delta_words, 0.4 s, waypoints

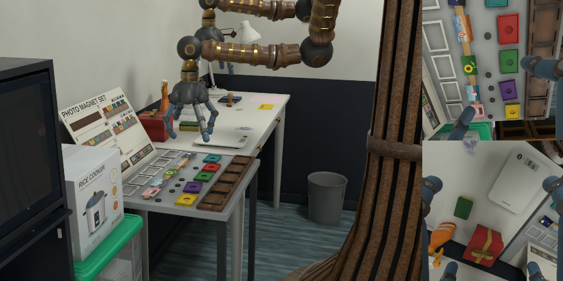R -10 329 2039, 0 100 0, -53 0 -85, 195, tips 0 -110 179, 109 0 179, 0 109 179, -109 0 179. L -73 467 1562, -1 100 -1, 92 1 39, 109, tips 0 71 179, 146 0 158, 0 -58 179, -146 0 158. Base. Camera 631, 0 30 95, 100 0 0

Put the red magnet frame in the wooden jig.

R left 1 tipaway 0 L right 30 down 25 away 28 cw 15 close 33t500479500i500500500m500513500r500500500 B500500500
